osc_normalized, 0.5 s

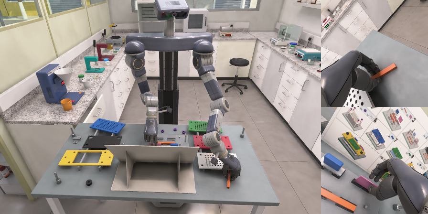R 422 -81 83, 7 -1 -100, 100 2 7, 15, tips 15 32 124, 24 62 125, 6 62 125, -10 41 66, -21 39 60. L 599 311 17, 0 0 -100, -31 -95 -1, 7, tips 15 -35 124, 24 -56 126, 6 -56 126, -10 -40 58, -21 -41 53. Base. Camera 1283 -4 854, -85 -4 -52, -3 100 -2

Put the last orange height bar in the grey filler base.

[0.007, -0.621, 0.093, 0.009, 0.058, -0.315, 0.52, 0.000, -0.026, 0.000, 0.000, 0.013, 0.000, 0.000, 0.013, 0.000, 0.000, 0.000, 0.000, 0.000, 0.000, 0.000, 0.168, -0.016, 0.066, 0.002, 0.004, -0.307, 1.00, 0.000, 0.000, 0.000, 0.000, 0.000, 0.000, 0.000, 0.000, 0.000, -0.002, -0.013, -0.015, -0.002, -0.005, -0.011, 0.000, 0.000, 0.000]
